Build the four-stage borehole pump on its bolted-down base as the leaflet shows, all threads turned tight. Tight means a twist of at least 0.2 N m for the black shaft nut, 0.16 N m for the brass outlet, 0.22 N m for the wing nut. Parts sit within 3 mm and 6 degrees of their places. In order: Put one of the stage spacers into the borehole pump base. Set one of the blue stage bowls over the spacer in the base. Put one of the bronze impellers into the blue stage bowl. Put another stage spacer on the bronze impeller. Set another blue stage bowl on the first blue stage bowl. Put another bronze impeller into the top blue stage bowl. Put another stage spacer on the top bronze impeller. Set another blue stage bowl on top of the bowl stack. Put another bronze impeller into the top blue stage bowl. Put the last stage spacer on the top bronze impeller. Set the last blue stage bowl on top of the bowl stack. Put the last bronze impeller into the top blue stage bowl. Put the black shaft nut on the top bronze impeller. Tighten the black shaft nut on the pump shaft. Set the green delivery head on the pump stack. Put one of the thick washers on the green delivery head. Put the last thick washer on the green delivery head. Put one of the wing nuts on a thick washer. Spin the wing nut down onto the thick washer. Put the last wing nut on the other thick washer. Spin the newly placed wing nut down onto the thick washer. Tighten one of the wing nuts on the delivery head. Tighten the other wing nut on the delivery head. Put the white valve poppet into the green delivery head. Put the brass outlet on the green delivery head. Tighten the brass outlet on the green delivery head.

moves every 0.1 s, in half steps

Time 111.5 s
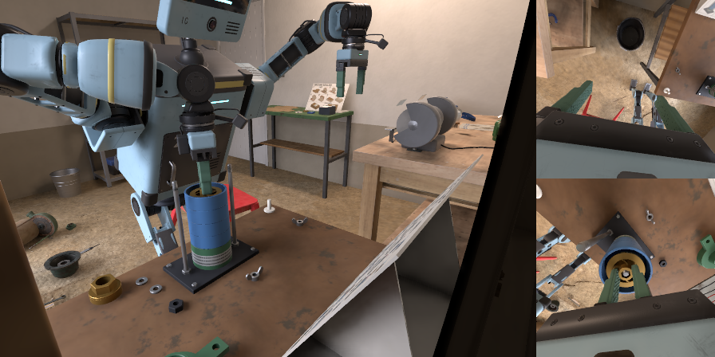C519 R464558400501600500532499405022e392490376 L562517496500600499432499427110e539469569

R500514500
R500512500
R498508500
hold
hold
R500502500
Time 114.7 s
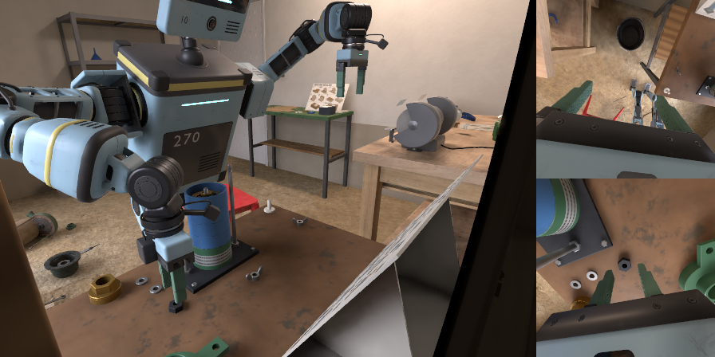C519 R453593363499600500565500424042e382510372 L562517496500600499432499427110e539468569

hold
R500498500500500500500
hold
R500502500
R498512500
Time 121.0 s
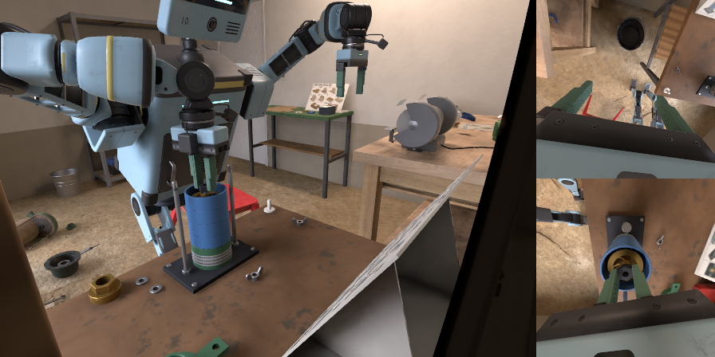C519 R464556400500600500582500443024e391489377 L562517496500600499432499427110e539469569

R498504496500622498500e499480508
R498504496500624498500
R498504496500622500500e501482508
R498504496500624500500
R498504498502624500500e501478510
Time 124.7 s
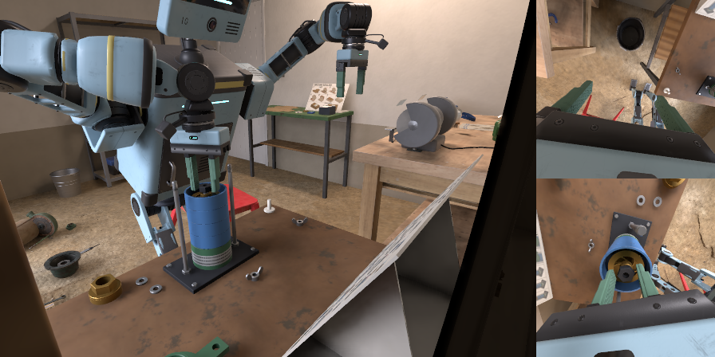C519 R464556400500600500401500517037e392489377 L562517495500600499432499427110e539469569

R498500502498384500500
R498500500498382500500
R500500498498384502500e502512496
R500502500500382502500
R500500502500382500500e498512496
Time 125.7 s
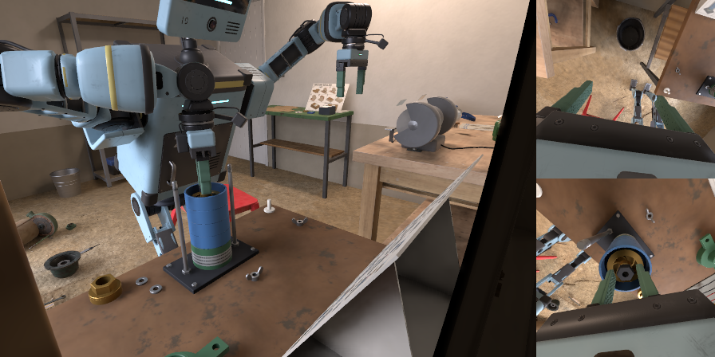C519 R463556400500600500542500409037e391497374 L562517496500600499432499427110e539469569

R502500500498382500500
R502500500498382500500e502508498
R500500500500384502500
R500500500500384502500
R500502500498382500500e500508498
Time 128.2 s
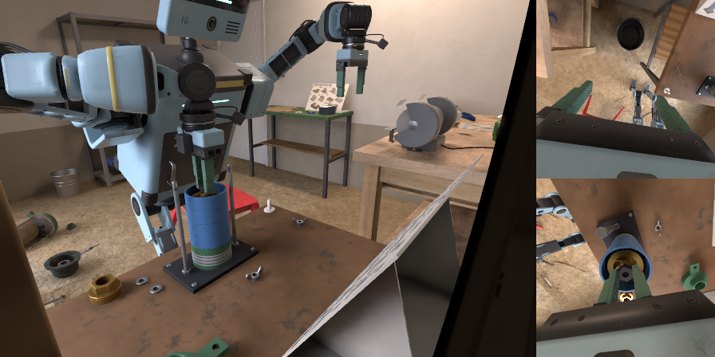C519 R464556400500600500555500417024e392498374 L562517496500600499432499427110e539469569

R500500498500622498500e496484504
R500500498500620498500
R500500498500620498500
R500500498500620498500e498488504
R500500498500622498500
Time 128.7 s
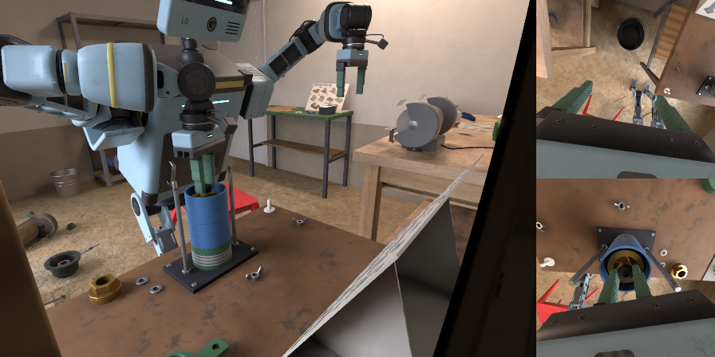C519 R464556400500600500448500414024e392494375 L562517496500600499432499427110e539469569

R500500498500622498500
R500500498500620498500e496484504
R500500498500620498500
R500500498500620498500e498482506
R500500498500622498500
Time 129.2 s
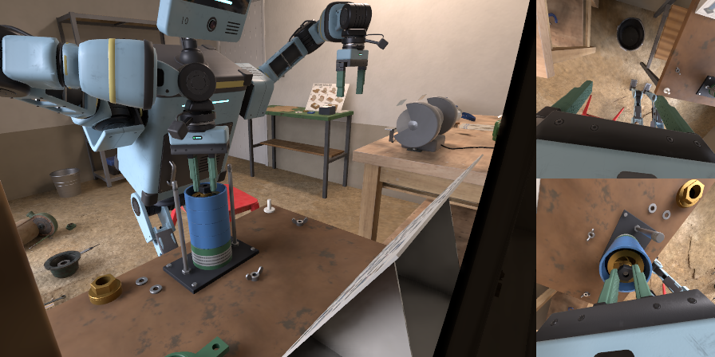C519 R464556400499600500400499509024e392490376 L562517496500600499432499427110e539469569

R500500498500620498500
R500500498500616498500e496482506
R500500498500594498500
R500500498500552498500
hold
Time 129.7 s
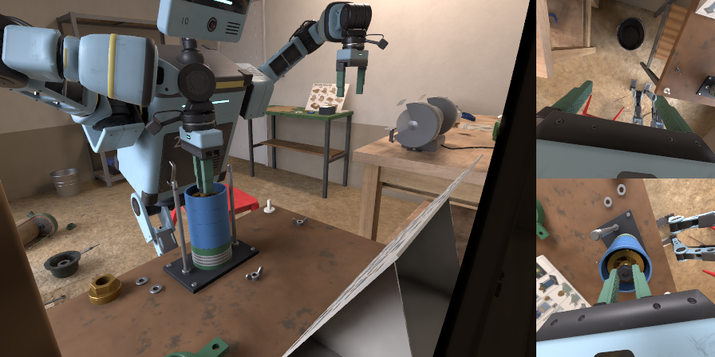C519 R464556400499600500444499583024e392487377 L562517496500600499432499427110e539469569

hold
R500500498500498498513
hold
hold
hold
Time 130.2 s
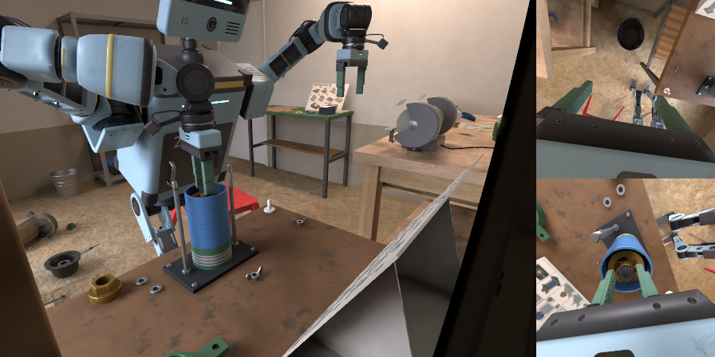C519 R464557400500600500444500583037e392487377 L562517496500600499432499427110e539469569

R500500500500496500500
R500500500500462500500
R500500500500416500500e500510496
R500500500498390502500
R500500500498382500500
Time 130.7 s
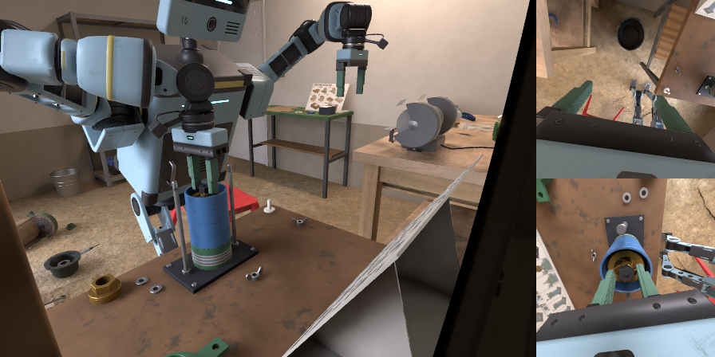C519 R464556400500600500411500545037e392489377 L562517496500600499432499427110e539469569

R500502500500382500500e500514496
R500500500500382500500
R500500500498382500500
R500500500498382500500e500512496
R500500502498382500500
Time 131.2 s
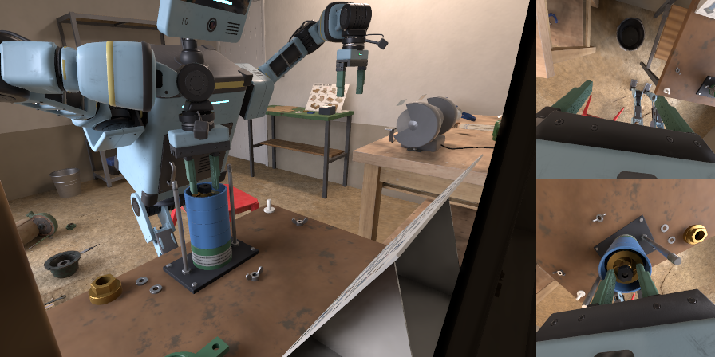C519 R464557400500600500419500441037e391493375 L562517496500600499432499427110e539469569

R500500502498382500500
R500500500498382502500e502512496
R500500500500382502500
R502500500500382500500
R500502500500384500500e496510496
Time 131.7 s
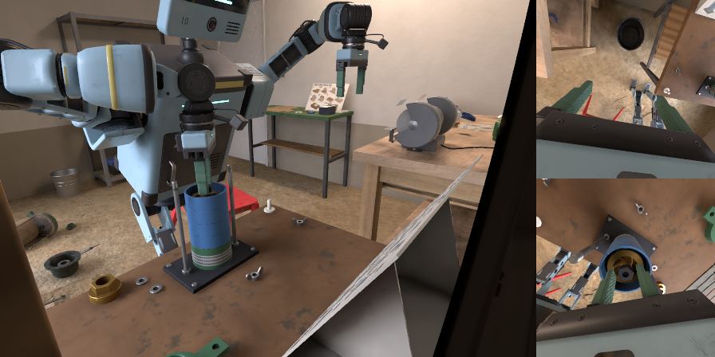C519 R464557400500600500515500401037e392497374 L562517496500600499432499427110e539469569

R500500500498384500500
R500500500498384500500
R500502500500382500500e500510498
R500500500500382502500
R500498500498384500500
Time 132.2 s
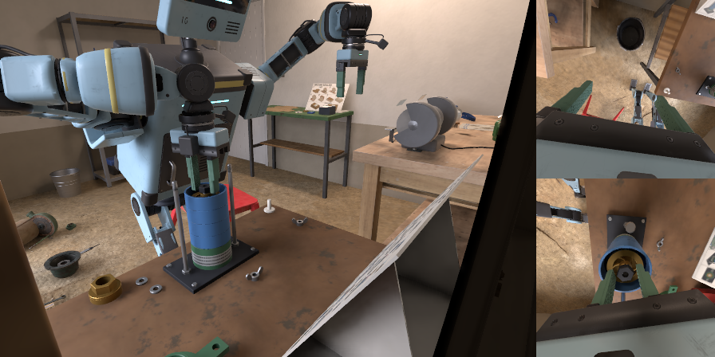C519 R464557400500600500595500468037e391500373 L562517496500600499432499427110e539469569

R500500500498382500500e500508498
R500502500498382500500
R500500500500384502500
R500500500500384502500e502510498
R500500500498386500476
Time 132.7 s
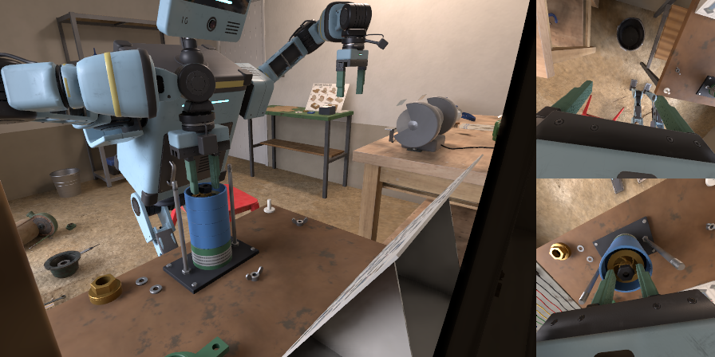C519 R464557400500600501572500569037e392503373 L562517496500600499432499427110e539469569

R500500502498422500500
R500500500500468500500
R500500500
R500500500500504500500
R500500500500542500500
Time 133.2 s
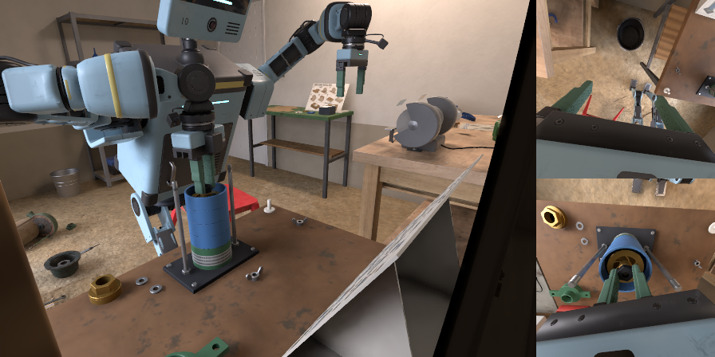C519 R464557400500600500545500589024e392504373 L562517496500600499432499427110e539469569

R500500500502588500500e498490502
R500500500502612500500
R500500500502616500500e496486502
R500500500502614498500
R500500500502616498500
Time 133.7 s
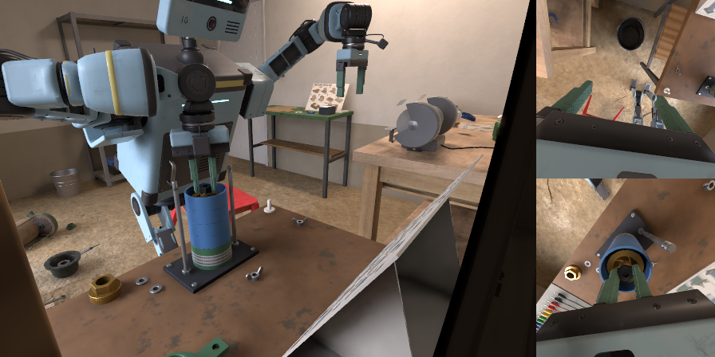C519 R464557400500600500599500516024e392501373 L562517496500600499432499427110e539468569

R500500500502616498500e494488502
R500500500502616498500
R500500500502614498500
R500500500502614498500e494488502
R500500498502616498500
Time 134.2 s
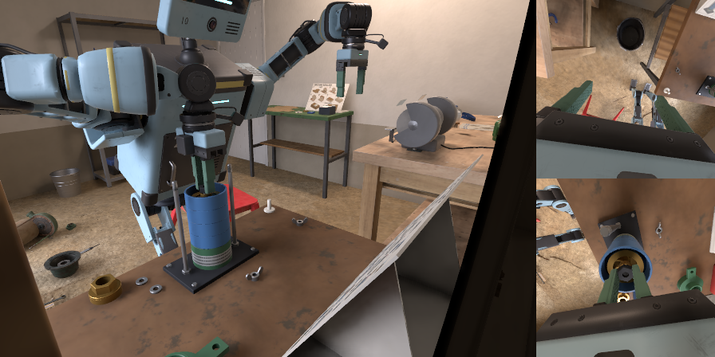C519 R464557400500600500562500421024e392498374 L562517496500600499432499427110e539469569

R500500498500620498500
R500500498500622498500e494488502
R500500498500622498500
R500500498500620498500
R500500498500620498500e498486504
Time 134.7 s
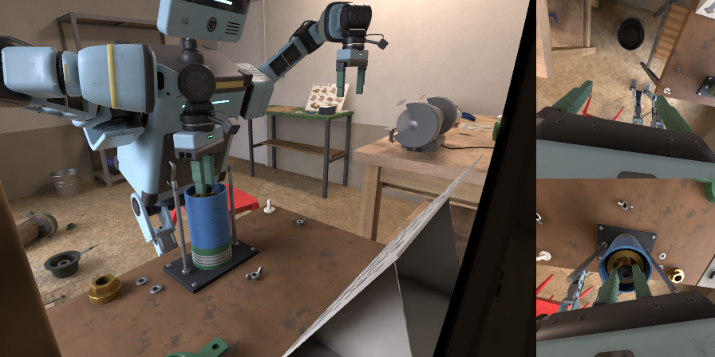C519 R464557400500600500466500406024e392495375 L562517496500600499432499427110e539469569

R500500498500620498500
R500500498500622498500e498482506
R500500498500622498500
R500500498500622498500
R500500498500620498500e500484506
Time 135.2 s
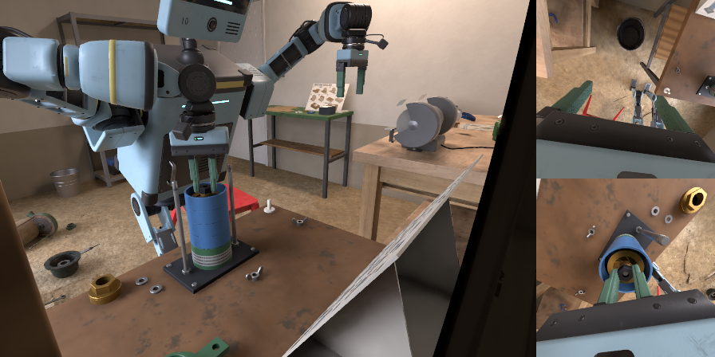C519 R464557400499600500400499501024e392491376 L562517496500600499432499427110e539469569

R500500498500620498500
R500500498500610498500
R500500498500584498500e494486504
R500500498500556498500
R500500498500526498500
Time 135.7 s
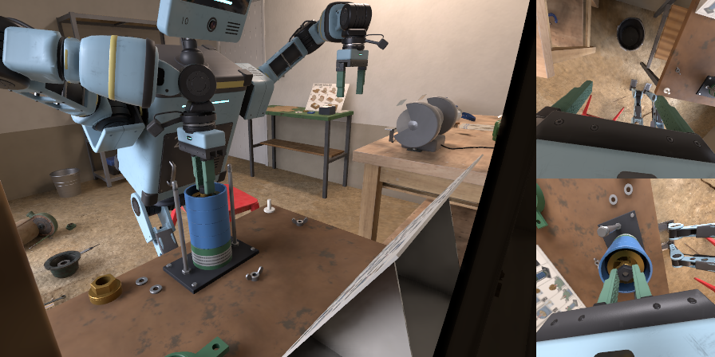C519 R464557400499600500436499577024e392488377 L562517496500600499432499427110e539469569

hold
hold
R498500498500498498513
hold
R500500498
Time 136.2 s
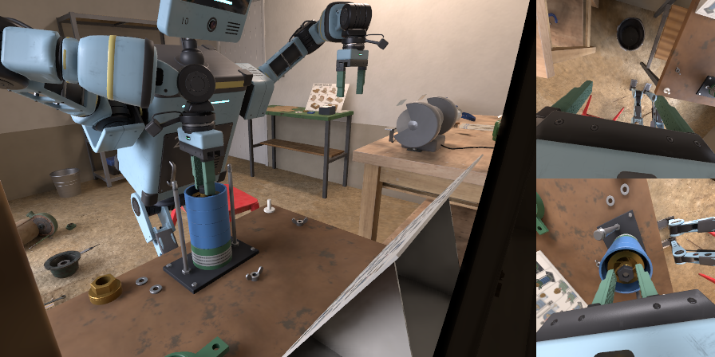C519 R463557400499600500438500578037e392488377 L562517496500600499432499427110e539469569

hold
R500500500500494500500
R500500500500456500500
R500500500498412500500
R500500500498388500500e502512496
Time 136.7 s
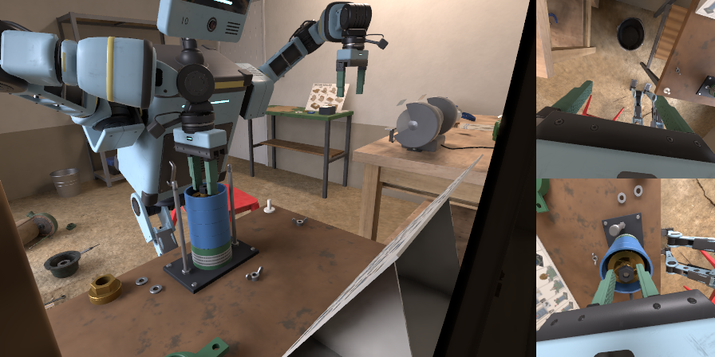C519 R464557400500600500416500554037e392490376 L562517496500600499432499427110e539469569

R500500500498384502500
R500500500500382500500
R500502502500384500500e500514496
R500500500498382500500
R500498500498382500500
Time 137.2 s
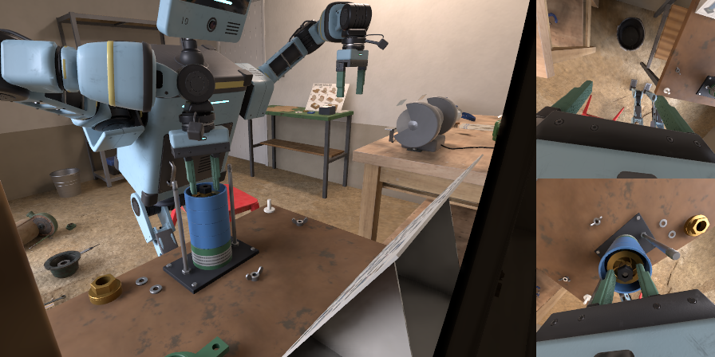C519 R464557400500600500413500450037e391493375 L562517496500600499432499427110e539469569

R500500500500382502500e500510496
R500502500498384502500
R502500500498384500500
R500500502500382500500e498514496
R500500500500382500500
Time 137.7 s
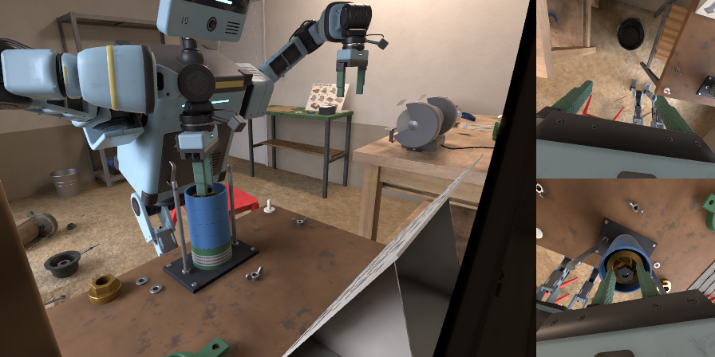C519 R464557400500600500504500400037e392497374 L562517496500600499432499427110e539469569

R500500500500382500500e502512498
R500500500498384500500
R500500500498384500500e500508498
R500500500500382500500
R500500500500382502500
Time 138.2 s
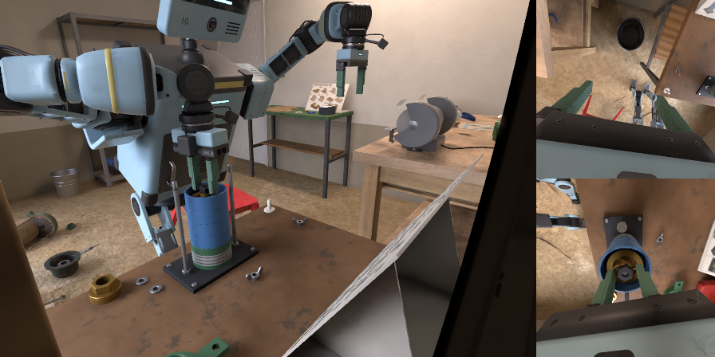C519 R464557400501600500590499457037e391500373 L562517496500600499432499427110e539469569

R500500500498382502500e502506498
R500500502498382500500
R500500502500384500500
R500502500500382500500e500510498
R502500498498382500500
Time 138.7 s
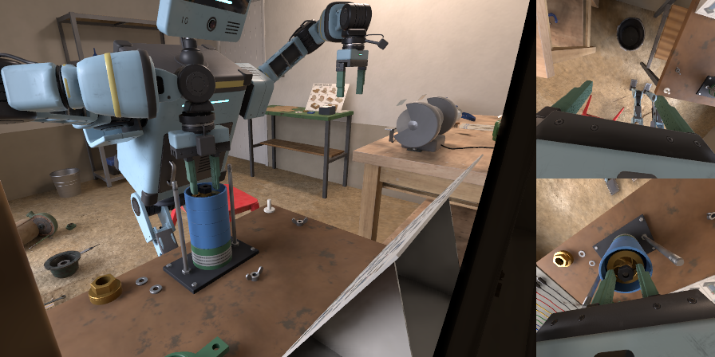C519 R463557400500600501586500551037e392503373 L562517496500600499432499427110e539469569

R500500500498388500476
R500500500500426502500
R500500500500472500500
hold
R500500500500506500500
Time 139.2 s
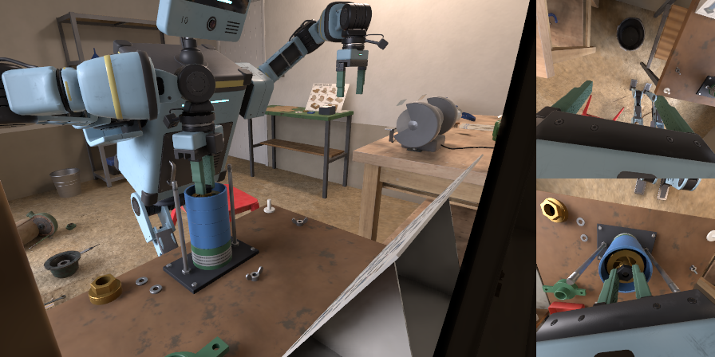C519 R464557400500600500536500593024e392504372 L562517496500600499432499427110e539469569

R500500500500544500500e500490502 Le498500500
R500500500500588500500
R500500500500608500500
R500500500502614500500e496488502
R500500500502616500500
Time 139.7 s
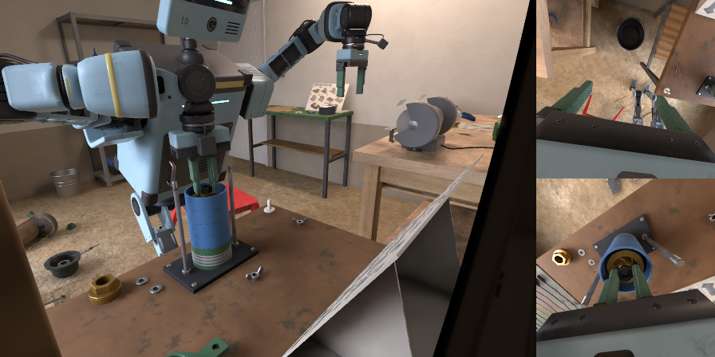C519 R464557400500600500590500544024e392502373 L562517496500600499432499427110e539469569

R500500500502616498500
R500500500502616498500e496490502
R500500500502614498500
R500500500502614498500e494488502
R500500500502614498500
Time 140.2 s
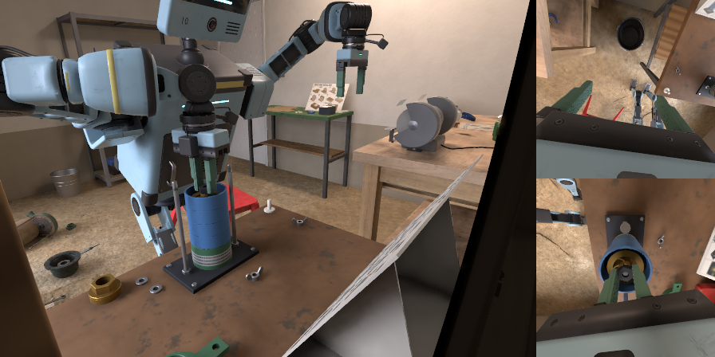C519 R464557400500600500582500442024e392499374 L562517496500600499432499427110e539469569

R500500498502616498500
R500500498500618498500e494486502
R500500498500622498500
R500500498500622498500
R500500498500620498500e498486504
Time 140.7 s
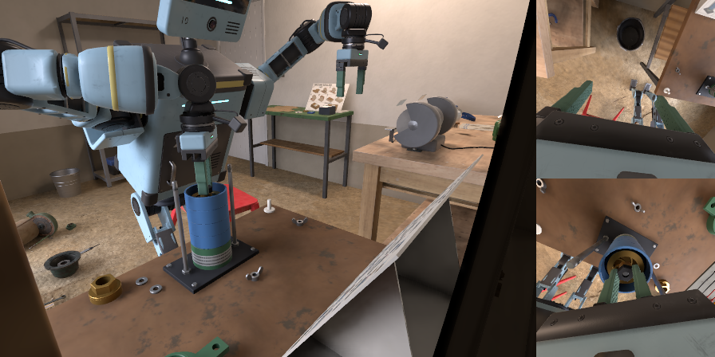C519 R464557400500600500485500401024e392496374 L562517496500600499432499427110e539468569

R500500498500620498500
R500500498500622498500
R500500498500622498500e498488504
R500500498500620498500
R500500498500622498500e498482506
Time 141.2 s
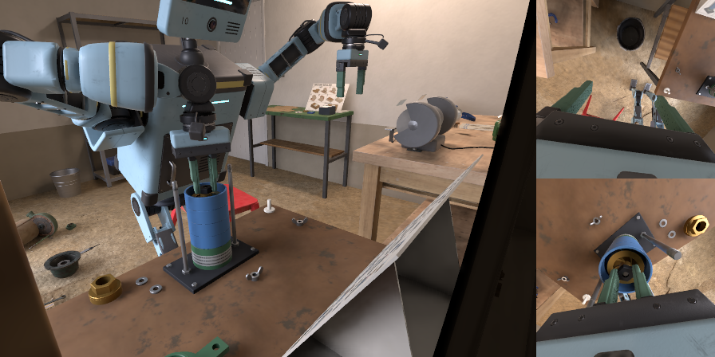C519 R464557400499600500405499470024e392493375 L562517496500600499432499427110e539469569

R500500498500622498500
R500500498500620498500
R500500498500612498500e498484506
R500500498500598498500
R500500498500570498500
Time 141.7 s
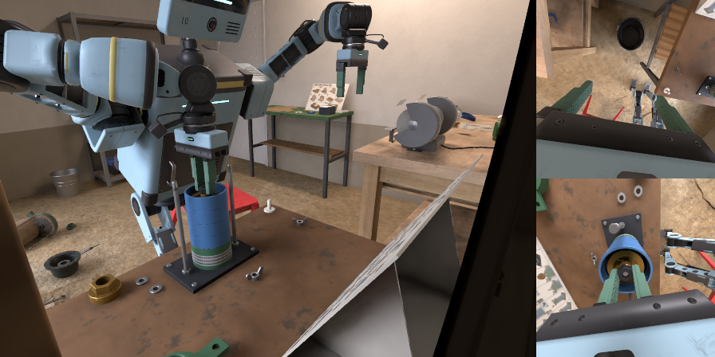C519 R464557400499600500426499568024e392489377 L562517496500600499432499427110e539469569

R500500498500534498500
hold
hold
R500500498500500498513
hold
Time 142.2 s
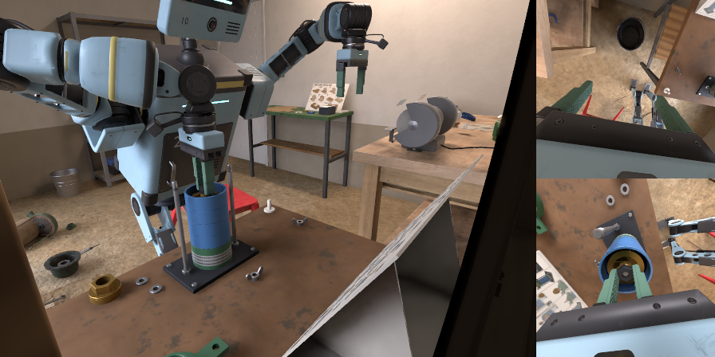C519 R464557400499600500438499578032e392488377 L562517496500600499432499427110e539469569

hold
hold
R500498500500494500500
R500500500500456500500
R500500500498410500500e498508496
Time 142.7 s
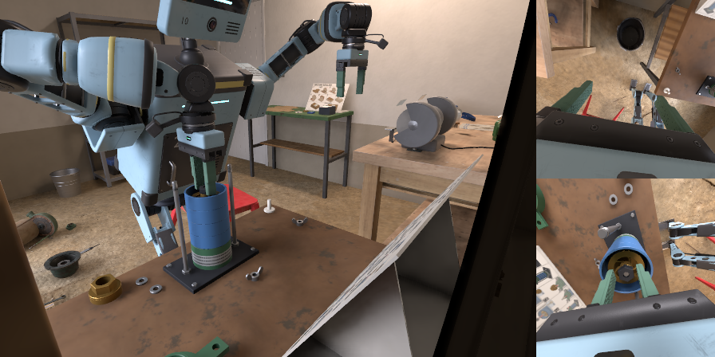C519 R464557400500600500428500569037e392489377 L562517496500600499432499427110e539469569

R500500500498388500500
R500500500498384500500
R500502500500382502500e498514494
R500500500500382502500
R500500500498382500500
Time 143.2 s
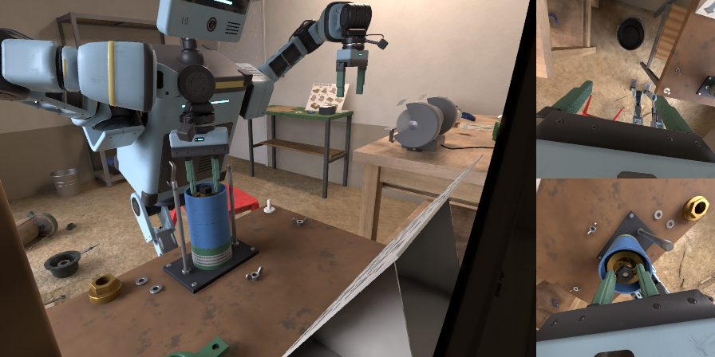C519 R464557400499600500405499470037e392493375 L562517496500600499432499427110e539469569

R500500500498384500500e498510496
R500500500500382500500
R500500500500382500500
R500502500498384500500e500508498
R500500500498384500500
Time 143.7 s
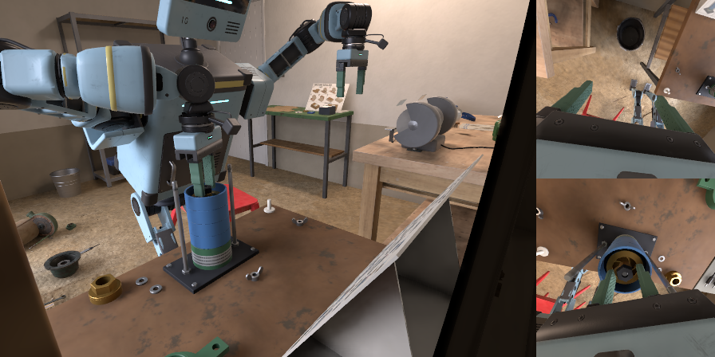C519 R464557400500600500482500402037e391496374 L562517496500600499432499427110e539468569

R500498502498382500500
R500500500500382502500
R500500500500384502500e502510498
R500500500500384500500
R500500500498382500500e500508498
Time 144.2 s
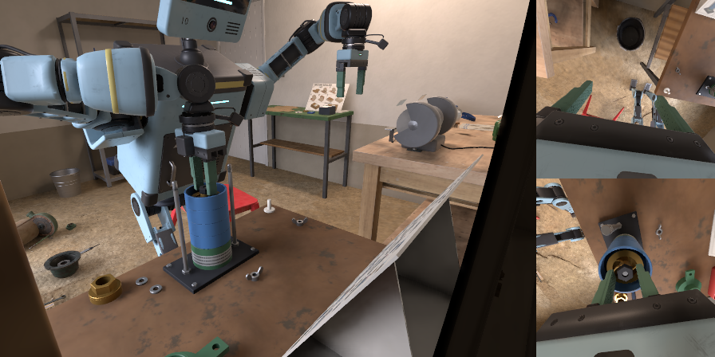C519 R464557400500600500579500439037e391500373 L562517496499600499432499427110e539469569

R500500500498382500500
R502500502498382500500e502508498
R500502500500382502500
R500500500500382502500e500506498
R500500500500382500500
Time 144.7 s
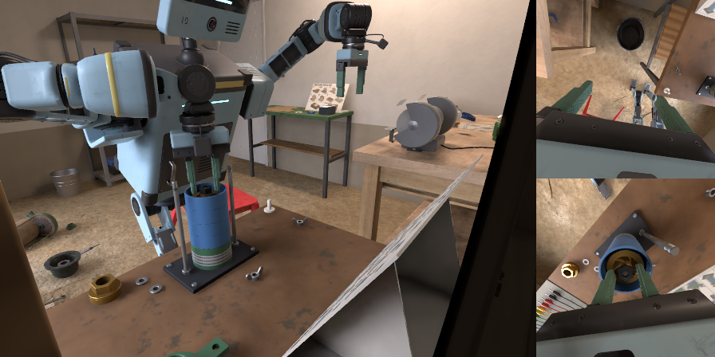C519 R464557400500600500591500542037e392502373 L562517496500600499432499427110e539468569

R500500500498384500500
R500500500498388500476e500508498
R500500500500426500500
R500500500500470500500
hold
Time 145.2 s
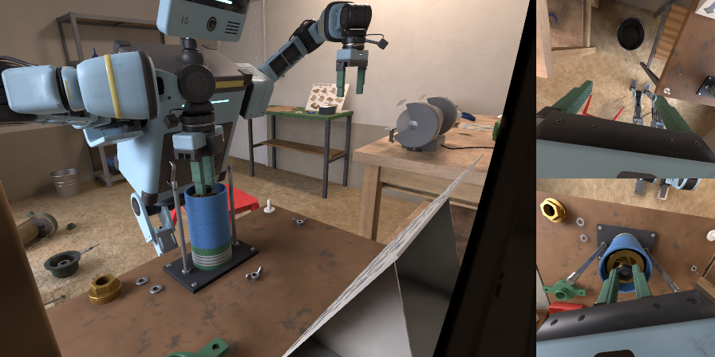C519 R464557400500600500536500593024e392504373 L562517496500600499432499427110e539468569

R500500500500506500500
R500502500500544500500
R500502500500588500500e500494502
R500502500500610500500
R500502500502614500500e498490502
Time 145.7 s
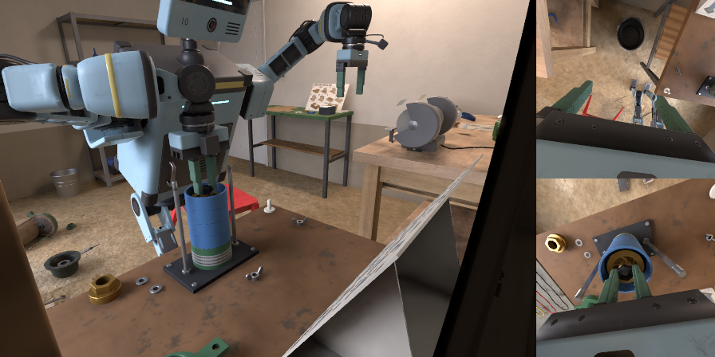C519 R464557400500600500578500562024e392503373 L562517496499600499432499427110e539469569

R500502500502616500500
R500502500502616498500e496490502
R500502500502616498500
R500502500502614498500e496490502
R500502500502616498500
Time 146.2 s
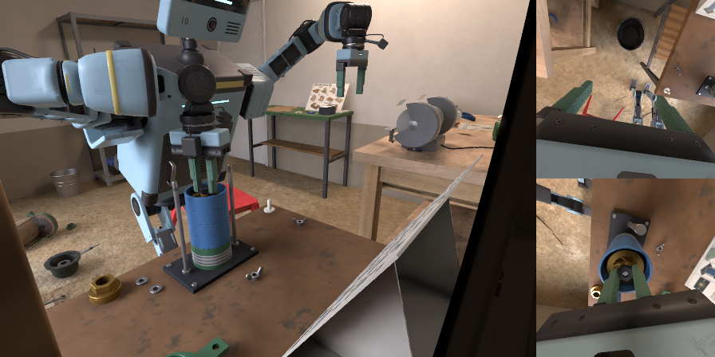C519 R464557400500600500592500461024e392500373 L562517496500600499432499427110e539468569

R500502500502616498500
R500502500502616498500e494488502
R500500500502620498500
R500500498502620498500
R500500498500620498500e500488504
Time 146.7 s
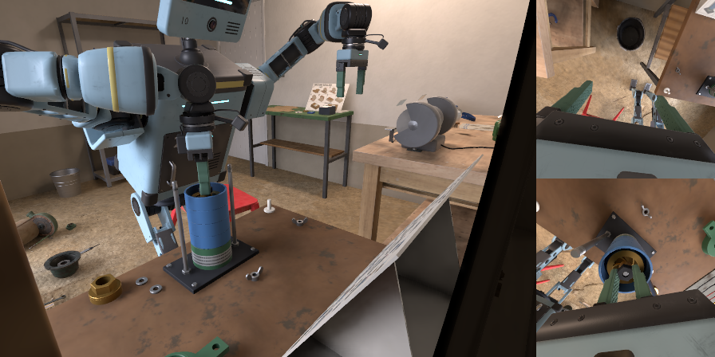C519 R464557400500600500508500400024e392497374 L562517496500600499432499427110e539469569

R500500498500616498500
R500500498500602498500
R500500498500584498500e496490502
R500500498500570498500
R500500498500560498500
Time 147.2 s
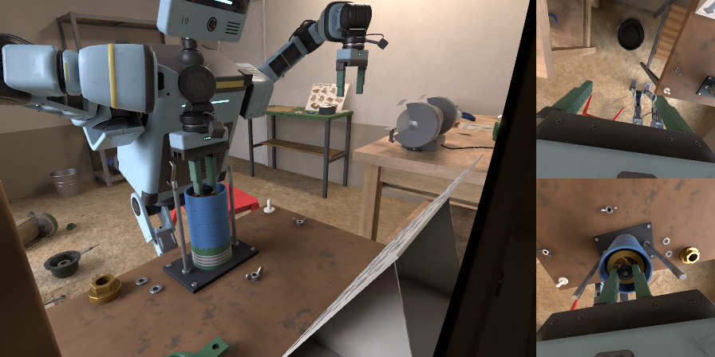C519 R464557400500600499429499430024e392494375 L562517496500600499432499427110e539468569

R500500498500550498500
R500500498500542498500
R500500498500538498500e496492502
R500500498500532498500
R500500498500522498500
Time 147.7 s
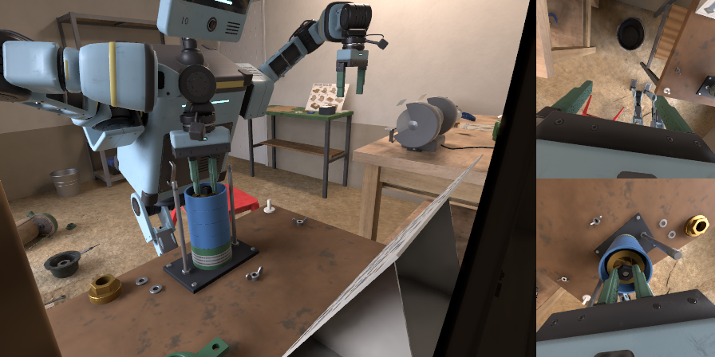C519 R464557400499600499409499460024e392493375 L562517496500600499432499427110e539469569

R500500498500516498500
R500500498500512498500
R500500498500512498500
R500500498500512498500
R500500498500512498500
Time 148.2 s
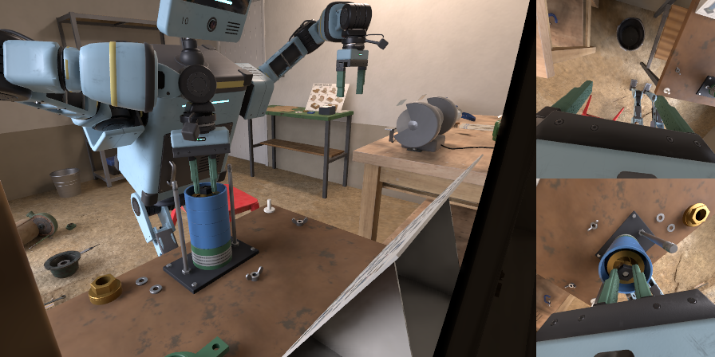C519 R464557400499600499404499473024e392493375 L562517496500600499432499427110e539469569

R500500498500512498500
R500500498500512498500
R500500498500512498500
R500500498500514498500
R500500500500496500500
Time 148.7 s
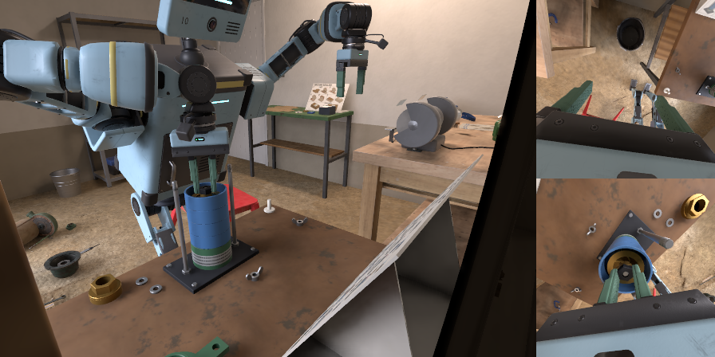C519 R464557400499600499401499484024e392493375 L562517496500600499432499427110e539469569

hold
hold
hold
hold
R500500500500514500500
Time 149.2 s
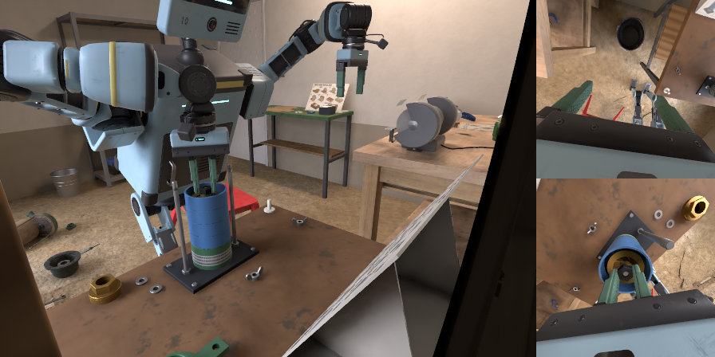C519 R464557400499600499402499481024e392493375 L562517496500600499432499427110e539469569

R500500500500530500500
R500500500500524500500
R500500500500510500500
hold
hold
R500500500500504500510
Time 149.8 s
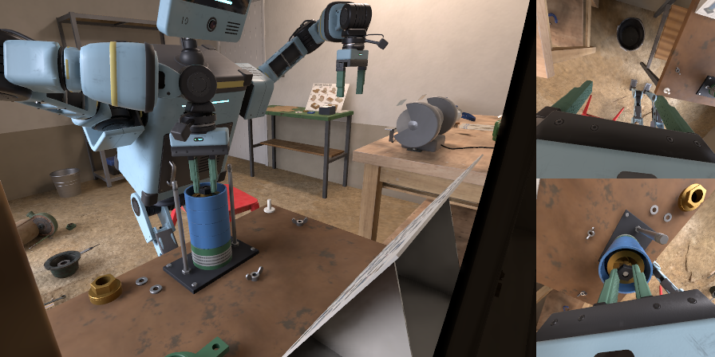C519 R464557400499600499400499493024e392493375 L562517496500600499432499427110e539469569

hold
hold
hold
R500492500
R500476500
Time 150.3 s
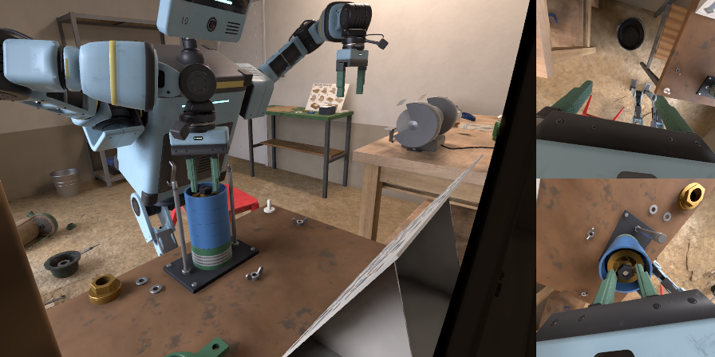C519 R464557400499600499400499495034e392492375 L562517496500600499432499427110e539469569

R500456498500500500530
R500440496e493472511
R501438488500502500500
R500452474500504500500
R501474450500506500500
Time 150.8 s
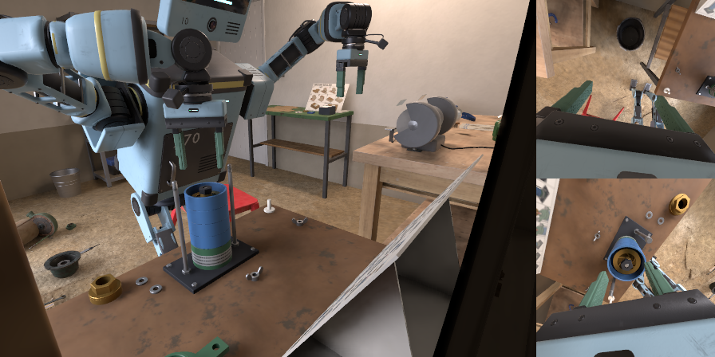C519 R464542396499600500400499497064e390487377 L562517496500600499432499427110e539469569

R503496424500508500500
R505516403500512500500
R505532391500514500500
R504544387500516500500
R504552387498518500500e507526491
